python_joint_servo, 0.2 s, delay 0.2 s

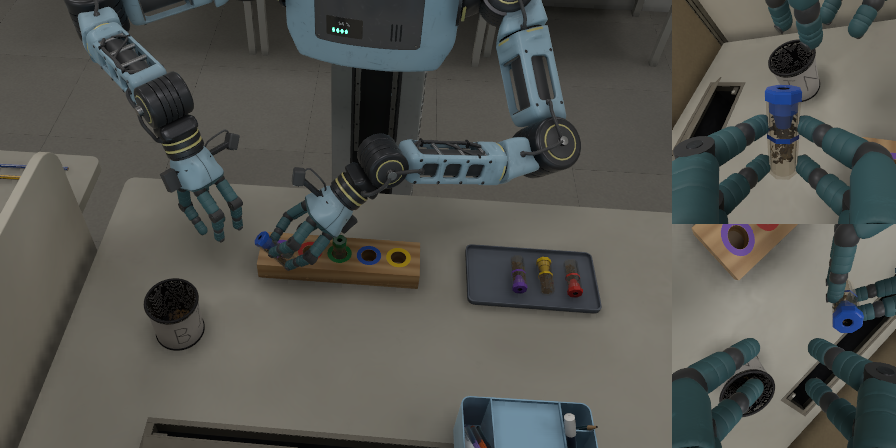R joints 82 59 -81 108 89 -68 -9, 515 -173 202, 26 35 -90, 48 76 43, 36, tips 19 -26 131, 19 26 131, -19 26 131, -19 -26 131. L joints 47 27 -62 106 44 -52 80, 521 -66 167, 47 -64 -60, -88 -34 -32, 17, tips 19 16 129, 19 -17 131, -19 -17 130, -19 16 130. Torso joints 668. Base. Camera 1200 158 1052, -64 -13 -75, -20 98 0
right.servo_j([1.430, 1.036, -1.415, 1.891, 1.550, -1.181, -0.157])
right.gripper.move(0.036)
right.move_thumb(0.019, -0.026, 0.131)
right.move_index(0.019, 0.026, 0.131)
right.move_middle(-0.019, 0.026, 0.131)
right.move_ring(-0.019, -0.026, 0.131)
left.servo_j([0.827, 0.467, -1.074, 1.850, 0.761, -0.913, 1.391])
left.gripper.move(0.017)
left.move_thumb(0.019, 0.016, 0.129)
left.move_index(0.019, -0.017, 0.131)
left.move_middle(-0.019, -0.017, 0.130)
left.move_ring(-0.019, 0.016, 0.130)
torso.move(0.668)
base.move(0.000, 0.000, 0.000)

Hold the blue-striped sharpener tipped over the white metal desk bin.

right.servo_j([1.398, 1.136, -1.366, 1.819, 1.645, -1.114, -0.209])
right.gripper.move(0.037)
right.move_middle(-0.019, 0.025, 0.131)
left.servo_j([0.884, 0.236, -1.173, 1.531, 0.622, -0.611, 1.136])
left.gripper.move(0.002)
left.move_thumb(0.019, -0.015, 0.111)
left.move_index(0.019, 0.030, 0.092)
left.move_middle(-0.019, 0.029, 0.093)
left.move_ring(-0.019, -0.029, 0.093)
